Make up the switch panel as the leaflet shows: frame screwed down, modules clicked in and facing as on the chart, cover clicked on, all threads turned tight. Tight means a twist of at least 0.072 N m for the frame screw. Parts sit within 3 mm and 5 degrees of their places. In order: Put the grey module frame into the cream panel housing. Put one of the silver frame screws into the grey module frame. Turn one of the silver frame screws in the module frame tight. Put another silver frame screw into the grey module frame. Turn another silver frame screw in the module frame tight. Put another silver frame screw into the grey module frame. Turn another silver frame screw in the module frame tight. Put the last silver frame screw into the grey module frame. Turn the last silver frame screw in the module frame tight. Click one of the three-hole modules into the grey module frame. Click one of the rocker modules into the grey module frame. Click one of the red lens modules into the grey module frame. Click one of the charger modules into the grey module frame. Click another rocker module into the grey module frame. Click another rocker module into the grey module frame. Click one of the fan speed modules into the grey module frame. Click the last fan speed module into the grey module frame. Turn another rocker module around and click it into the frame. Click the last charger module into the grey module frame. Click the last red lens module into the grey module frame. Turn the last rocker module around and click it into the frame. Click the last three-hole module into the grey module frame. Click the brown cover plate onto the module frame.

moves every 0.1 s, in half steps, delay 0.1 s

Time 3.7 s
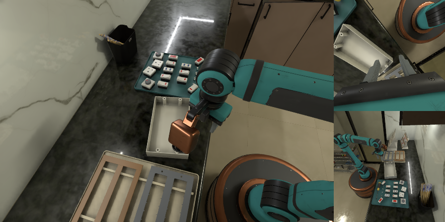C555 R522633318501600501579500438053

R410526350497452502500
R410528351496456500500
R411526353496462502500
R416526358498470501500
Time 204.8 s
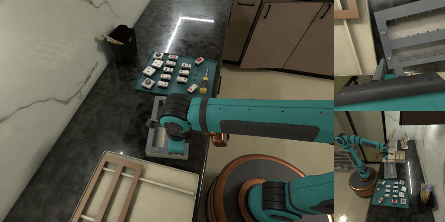C555 R503654313500600500507500600022

R485446597500490500509
R477470636500478500500
R475486656500468500516
R476494659500458500500
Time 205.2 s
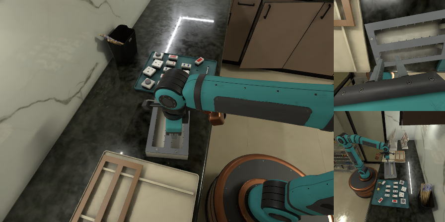C555 R500647331500600500498500600039

R476498655502454500509
R477498651502450500500
R476498646502450500508
R475498646502450500500
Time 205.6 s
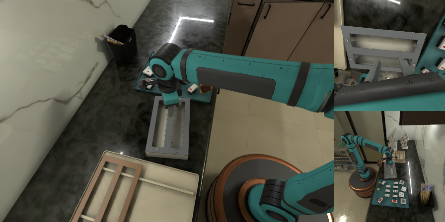C555 R495647356500600499471501596056

R477500646502450501505
R476500647502450501500
R476498646502448501500
R476498647503448502500
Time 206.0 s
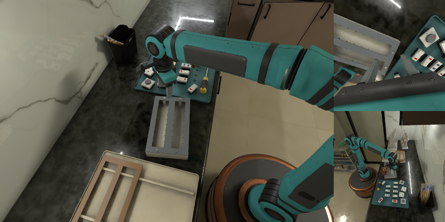C555 R491647380500600499445501584061

R477498645503448502500
R477498646502450501500
R476498645501450501500
R476500647503450500500
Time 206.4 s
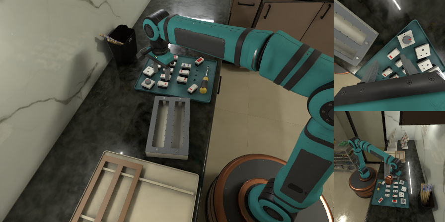C555 R487647403500600499424501565061

R476500648503450500500
R476502647503458500500
R478508641501466502500
R481522620501478502500
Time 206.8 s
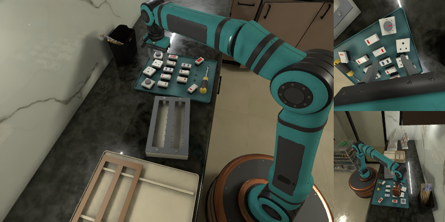C555 R483647427500600500410500544061

R485536594501486502500
R491544559
R495542530
R499528509
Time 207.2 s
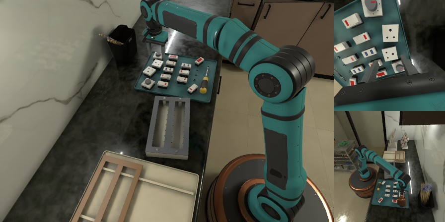C555 R481654440500600499407500538061

R501512502502500499500
R502502499
hold
hold
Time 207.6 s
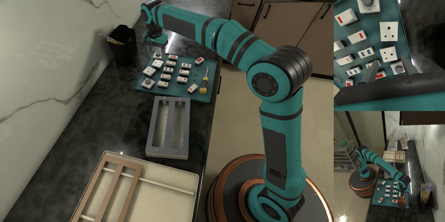C555 R481656441500600500407500538061

hold
hold
R501496497
hold
R500494496
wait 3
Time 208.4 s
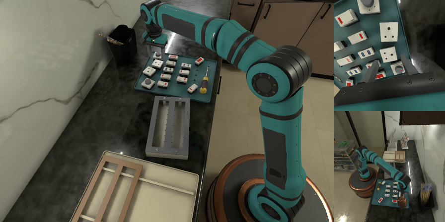C555 R481656440500600500407500538061

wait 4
R504512498
R504528498
R504544498
R504548498
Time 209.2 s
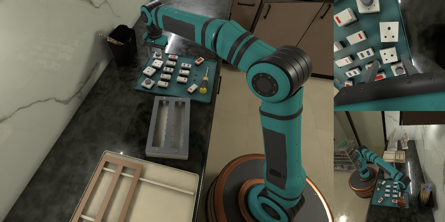C555 R481660440500600500407500538061

R503542497
R503534497
hold
R502508499
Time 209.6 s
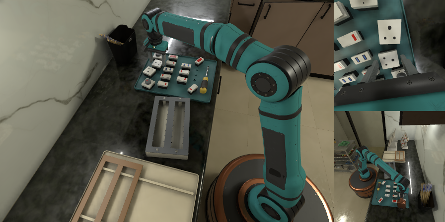C555 R481666440500600500407500538061

hold
R502498499500500500460
R501498497500500500460
R501498497500500500460
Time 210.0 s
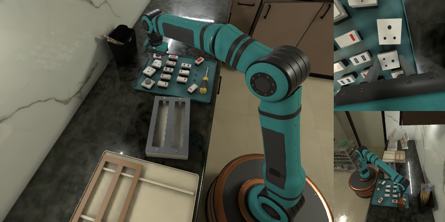C555 R481667440500600500407500538049

R501496497500500500490
R501496497500500500490
R501496497500500500490
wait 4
R502468499
R502438495
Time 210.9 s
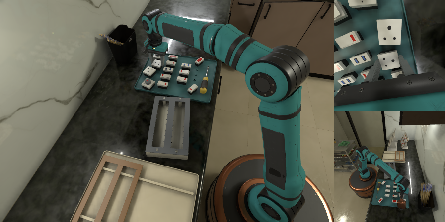C555 R481666440500600500407500538049

R503402481501498502500
R504386457
R505400418500494500500
R507426379500492500500
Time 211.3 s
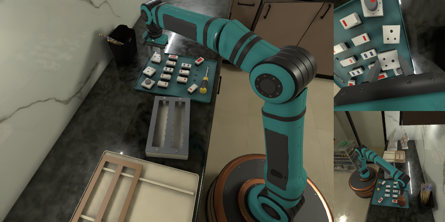C555 R481650435500600500407500537049

R508460353500490500500
R509480338500488500500
R510492335500486500500
R510496332498486501500
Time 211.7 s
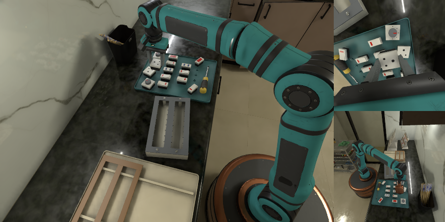C555 R482646410500600501405500531049

R509496331498486501500
R508496333498486501500
R510496333500486500500
R510496332500486500500
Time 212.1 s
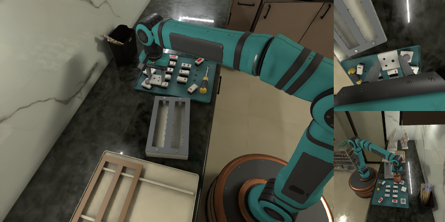C555 R483646383500600501403500523049

R510496333498486500500
R509496332498486500500
R508498333498486500500
R508498334498488500500
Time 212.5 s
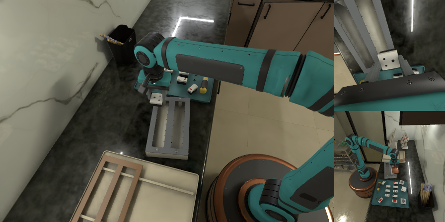C555 R485646357500600501401500515049

R508498345498490500500
R509500358498492500500
R507506378
R505512399
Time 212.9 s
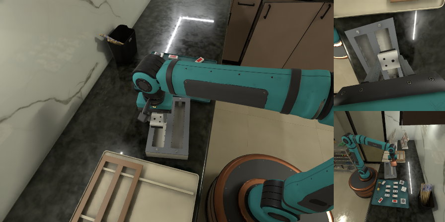C555 R486646333500600501401500510049

R503522429
R502526458
R502522480
hold
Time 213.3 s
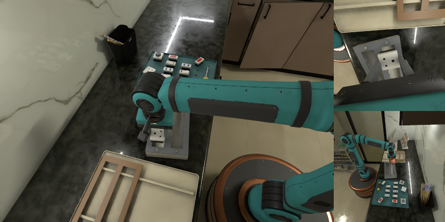C555 R486650324500600500401500510049

hold
R502498500
hold
hold
hold
hold
R502498500
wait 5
R502500500
R502504500
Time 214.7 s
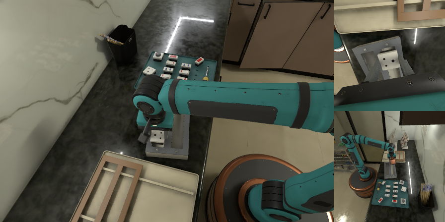C555 R486651324500600500401500510049

R500510500
R500512500
R500514500
R502514500
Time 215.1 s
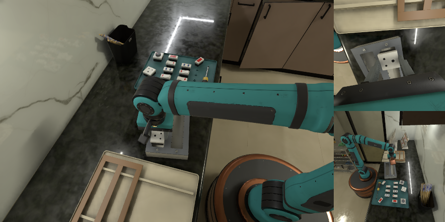C555 R486653324500600500401500510049

R502514500
R502512500
R502512498
R502512498
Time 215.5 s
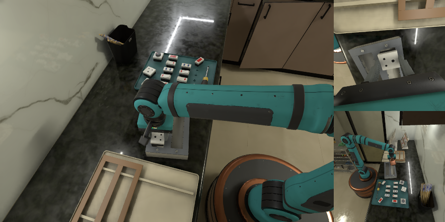C555 R486656324500600500401500510049

R502512498
R502512500
R502514500
R502516500
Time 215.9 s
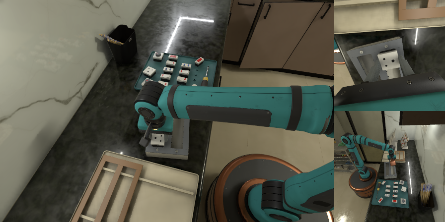C555 R486657324500600500401500510049

R502518500
R502516500
R502518500
R502520500
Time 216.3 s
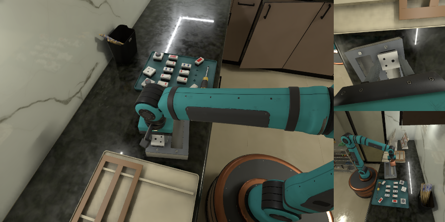C555 R486659324499600500401499510049

R502524500
R502522500
R502498500
hold
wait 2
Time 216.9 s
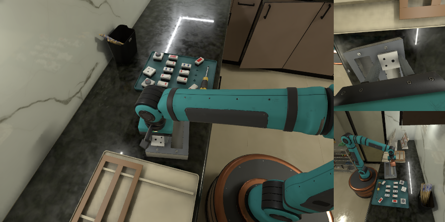C555 R486660324500600500401500510049

hold
hold
R502498500500500500513
hold
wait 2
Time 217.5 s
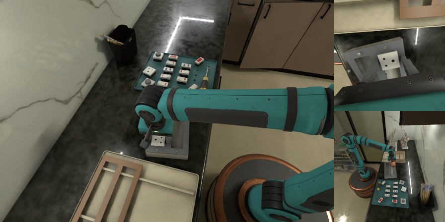C555 R486660324500600500401500510062

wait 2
R502468500
R503442508
R504422538
R507426574500502500500
R508446614500504500500
